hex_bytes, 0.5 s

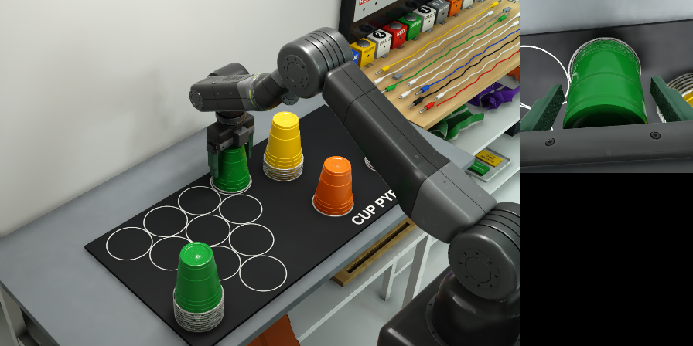R -45 1077 1303, 0 100 -1, 71 0 70, 98. Base. Camera 1143, 1 65 76, 100 -2 0

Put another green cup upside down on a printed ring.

79578B40780080080023A800800800
